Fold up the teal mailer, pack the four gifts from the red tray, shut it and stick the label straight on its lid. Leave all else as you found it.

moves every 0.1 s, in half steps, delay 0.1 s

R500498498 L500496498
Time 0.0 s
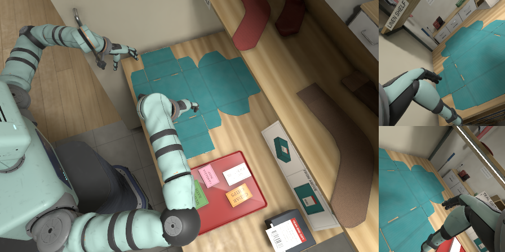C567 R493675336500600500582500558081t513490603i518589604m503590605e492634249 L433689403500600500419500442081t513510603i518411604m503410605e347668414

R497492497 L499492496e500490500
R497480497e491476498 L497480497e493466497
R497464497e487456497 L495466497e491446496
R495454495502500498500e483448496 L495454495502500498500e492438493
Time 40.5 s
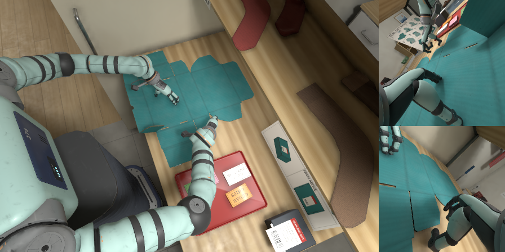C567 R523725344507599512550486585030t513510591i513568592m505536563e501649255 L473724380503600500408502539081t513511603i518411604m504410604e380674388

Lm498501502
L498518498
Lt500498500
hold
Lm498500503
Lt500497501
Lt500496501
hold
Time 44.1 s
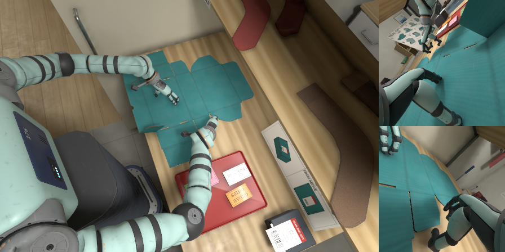C567 R523725344507599512550486585030t513510591i513568592m505536563e498657251 L473724380503600500408502539081t513509602i518411604m503410605e380674388

R506516507500504500500
R502506508 Lm498501502
R500506510t500501500
R501506512502500500500 Lt502497501
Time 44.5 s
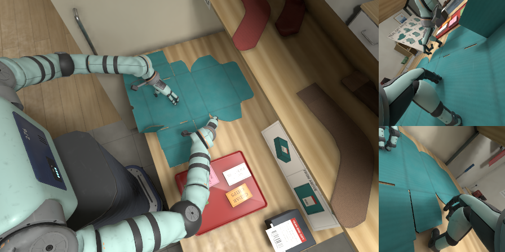C567 R523727344508599512552486584030t512510591i513568592m505536563e496659253 L473724380503600500408502539081t512509602i518411604m503410605e380674388

R500502508513500493500
R499498504527500484500
R498496502533500481500 Lm499502502
R498496502535500480500t504500500
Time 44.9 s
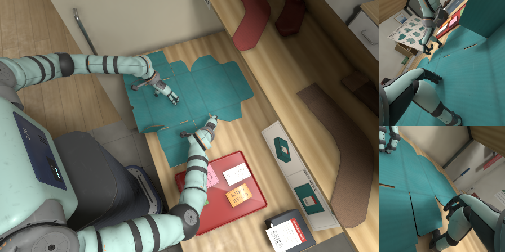C567 R523726346513597521551475583030t511510591i513568592m505536563e494663250 L473724380503600500408503539081t513509603i518411604m503410605e380674388

R498494502535500480500
R498492500534500478500
R497490503536500478500t505501500
R495488503536500480500 Lt502497500m500502501
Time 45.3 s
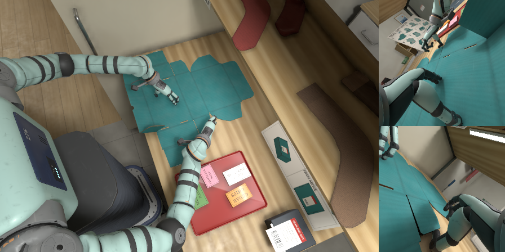C567 R523723346526586543545449574030t510509591i513568592m505536563e484677242 L473724380503600500408503539081t513509603i518411604m502410606e380674388

R495484503535502480500t506502500 Lm501502501
R495482505529502481500
R494476510518502488500 Lm502502501
R492466518507502496500t507501499
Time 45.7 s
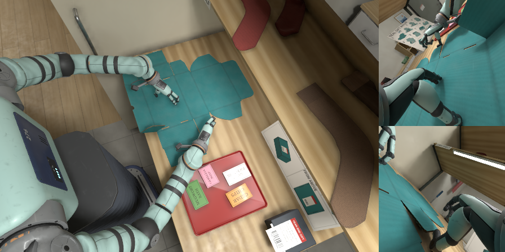C567 R523720346537570561536428560030t510510591i513568592m505536563e463690244 L473724380503600500408502539081t513508602i518411604m502410605e380674388

R490462529500502502500t508501499 Lm503502502
R490466537493500506500t509501499 Lm503502502
R486470548484500510500
R484480557474502512500t510498500e590434527 Lm504501502
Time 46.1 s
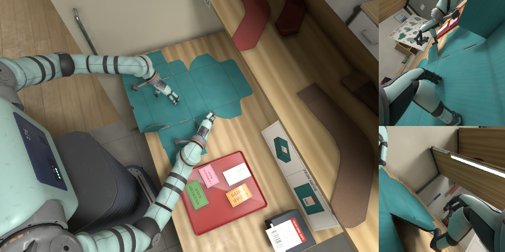C567 R522713349538570561536429560027t510512590i513568592m505536563e469688243 L473724380503600500408502538081t514507602i518411604m502411605e380674388

R485486554470502513500t500498500
R487490552472500514500t496498501 Lm503501501
R482492557483498514500t495499500 Lt498499500m503501501
R480498560494498511500t496500500 Lt497499500
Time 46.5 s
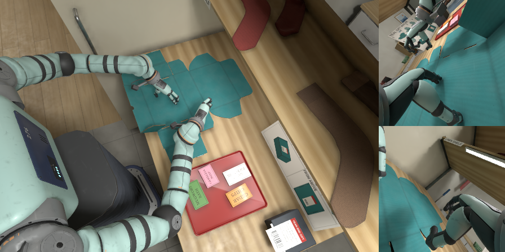C567 R518710361531584545543445572029t517510591i513568592m505536563e483675253 L473724381503600500408502538081t516507603i518411604m503411605e380674388

R480510558504498509500t498500500 Lm503500501
R481522555508500507500 Lt496499501
R484536547508500507500
R487544536506498507500
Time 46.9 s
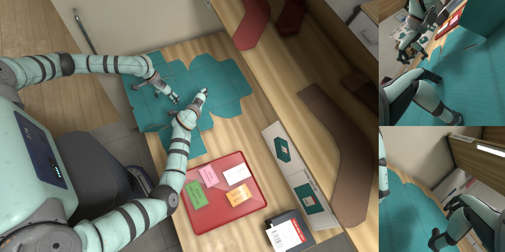C567 R513713374525586545546448572029t513510591i513568592m505536563e479672267 L473724381502600500407502538081t516507603i518411604m503411605e380674388

R492536520 Lt495498500
hold
R506474489500502498500 Lm503499502
R512438473497502497500e556496447 Lt494498500
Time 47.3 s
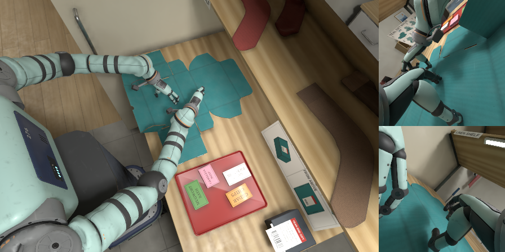C567 R511720379522585548547448572029t513510591i513568592m505536563e472671275 L473724381502600500407502538081t515507603i518411604m503411605e380674388

R508430461493500497500e564488439
R502434454491500498500e555486441
R488446447488498501500
R474460438485498505500 Lt495498500m503499501
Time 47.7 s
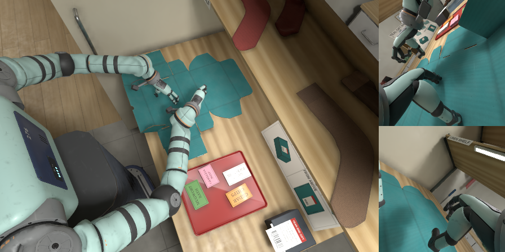C567 R512706372524586544546450573029t513510591i513568592m505536563e483670263 L473724381503600500407503538081t514507603i518411604m503411606e380674388

R460476429480498511500
R450488421478500513500
R447498417478504513500e508510445
R449508417480510513500
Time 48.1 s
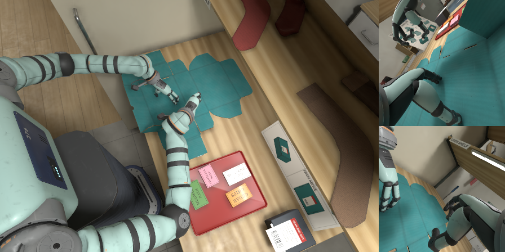C567 R504700356519593532548463579029t513510591i513568592m505536563e489670250 L473724381503600500407503538081t514507603i518411604m503411606e380674388

R449520419484518512500
R450526421488524509500 Lm504498500
R451532419490528508500
R453536418492532508500e441550456
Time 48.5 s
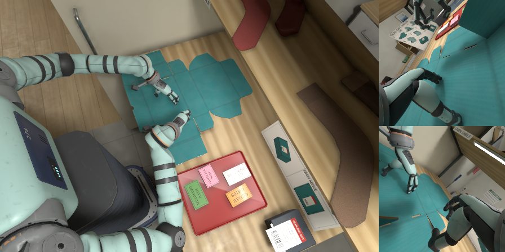C567 R492704338514597519560476576029t513510591i513568592m505536563e484677239 L473724381503600500407502537081t513507603i518411604m503411606e380674388

R454538422493534508500e436548459 L497520497t495498500
R457540427493532506500e432544462 Lm502500501
R467544442493524506500
R477546460495518503500 Lt496498500
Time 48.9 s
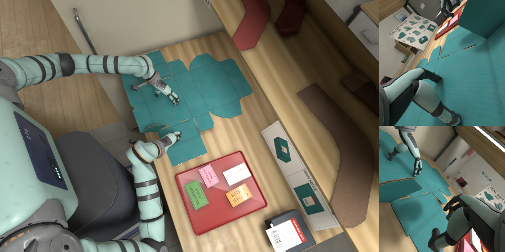C567 R482713321513599511577483561029t513510591i513568592m505536563e471688229 L473724380502600500407502538081t512507603i518411604m505409605e380674388

R491550479497512503500
R503548493 Lm501501502
R504530499 Lm501502502
Lt497498500
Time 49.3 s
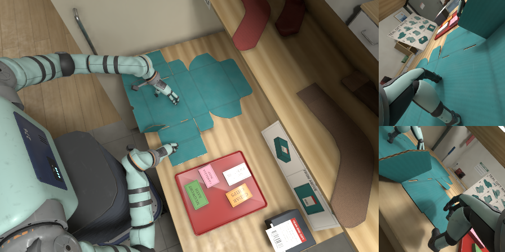C567 R479723315512599508583486554029t513510591i513568592m505536563e465691225 L473724380502600500407502538081t512507603i518411604m504409605e380674388

hold
R502500502 Lm501503502
hold
Lt498499500
hold
Lm500504501
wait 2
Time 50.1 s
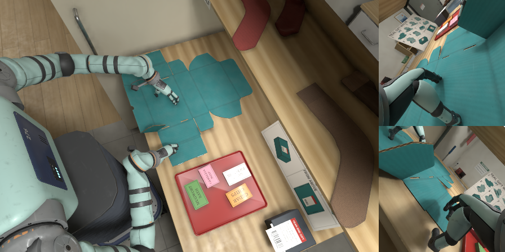C567 R479725315512599508583486554029t513510591i513568592m505536563e465691225 L473724380502600500408502538081t512507603i518411604m504409605e380674388

hold
Lt499498500m500504502
hold
hold
Lm500505502
hold
hold
Lm500506502
Lt500498500
hold
hold
Lt500498501
Lm500507503
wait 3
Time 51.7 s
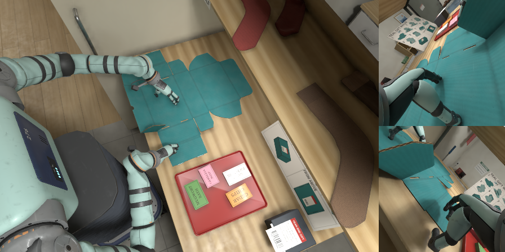C567 R479725315512599508583486554029t513510591i513568592m505536563e465691225 L473724380503600500408503539081t513508603i518411604m504410605e380674388

Lt501498500
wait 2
Lm500507502
R505492503e509496502
R514472509500496498500e518490506
R531458518503490497500e530484508
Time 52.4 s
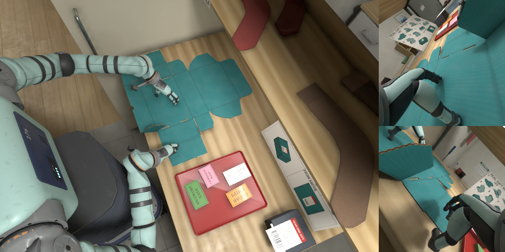C567 R480723315512599508582486555029t513510591i513568592m505536563e465690225 L473724380503600500408503539081t513508603i518411604m504410605e380674388

R552468532507482494500e555470506
R567484545510476492500e574454508
R579494552512470491500 Lm500508501
R584496557514466489500 Lt501498501
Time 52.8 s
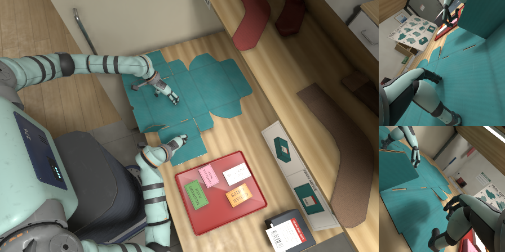C567 R491718323515598516573478565029t513510591i513568592m505536563e476684227 L473724380503600500408503539081t513508602i518411604m504410605e380674388

R584498557514466489500
R586498555514466491500
R586498555514466491500e548446532
R582498556516468488500e540452542
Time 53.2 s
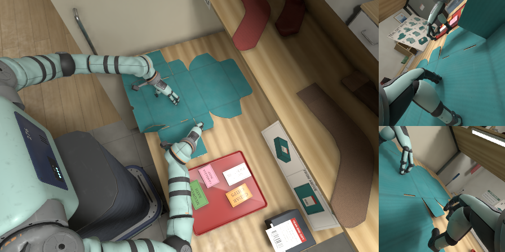C567 R510717336517594529552466578029t513510591i513568592m505536563e490672231 L474724380502600500408502539081t513509603i518411604m504411605e380674388

R572504550516470488500e522470546
R556514541518476488500e499498541 Lm499507503
R528526527520486489500e467538528 Lt501497500
R505534513519496492500
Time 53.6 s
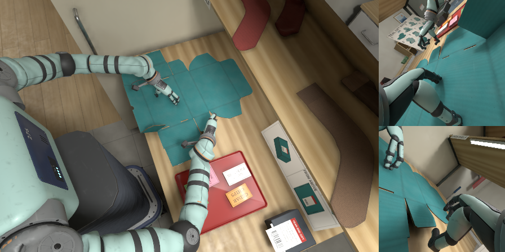C567 R524719346518588544532452582029t513510591i513568592m505536563e495665241 L474724380502600500408502539081t513509603i518411604m504411605e380674388

R494524510511500495500 Lm499506503
R492512512505500497500
R491506516
R492502520504502499500 Lm500508502
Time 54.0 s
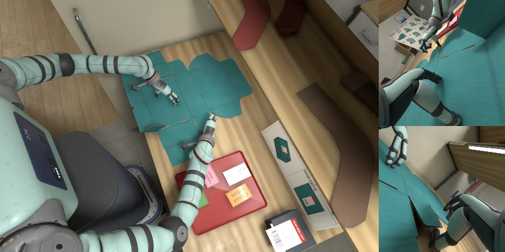C567 R523723349520584551530445578029t511510591i513568592m505536563e487674244 L473724380503600500408502539081t513508602i518411604m503410605e380674388

R493490522 Lt502499501
R493476522t502500500
R493464522498502500500
R491460523496506501500 Lm499507502
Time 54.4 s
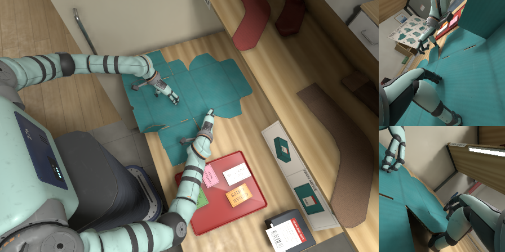C567 R522719353521583552530444577030t513510591i513568592m505536563e486674246 L474724380503600500408503539081t513509603i518411604m504411605e380674388

R488462527498510498500
R487464534499512496500
R483468545495514497500 Lm499506502
R480476556492516502500
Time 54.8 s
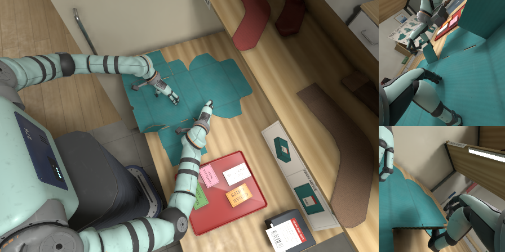C567 R519712360526584548536446576030t513510591i513568592m505536563e487673249 L474724380503600500408503539081t513509603i518411604m504411605e380674388

R476488560495510505500
R477500562500502508500t501500499
R478514560504500509500 Lt502498500m499506502
R479526554508498507500t500500499
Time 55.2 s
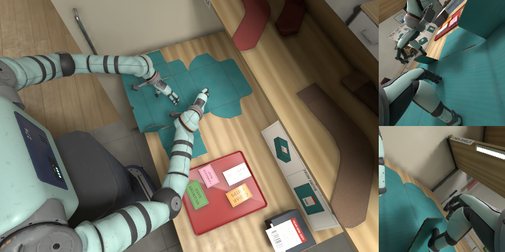C567 R514710373524586545542449575030t513510591i513568592m505536563e482671263 L474724380503600500408502539081t513508603i518411604m504411605e380674388

R481540545508498507500
R485544534505500505500e454490561 Lm499506502
R490534519501500504500
R499508504
